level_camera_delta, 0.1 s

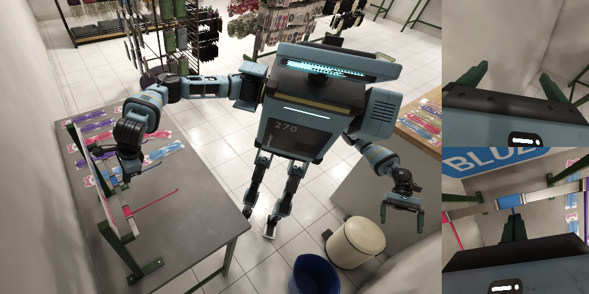R -288 682 458, -25 96 -13, -55 -3 84, 3. L 759 854 392, -33 28 -90, -90 19 39, 110. Base. Camera 996, 4 74 67, 100 -5 0

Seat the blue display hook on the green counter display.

R500500500500500500523 L500500500
